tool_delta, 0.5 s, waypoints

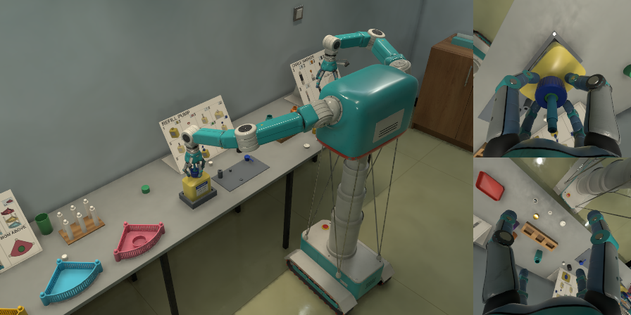R 451 1014 2010, -1 100 -1, -80 -1 -60, 126, tips 0 -73 123, 72 0 123, 0 72 123, -72 0 123. L -234 1235 1549, -1 100 1, -77 -1 -63, 55, tips 0 34 123, 34 0 123, 0 -34 123, -34 0 123. Base. Camera 1396, -2 60 80, 100 3 0

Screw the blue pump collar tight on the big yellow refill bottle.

R500500501501500500500t500500500m500500500r500500500 L501499500499500453491t500494500i491500500m500502500r509500500 B500500500
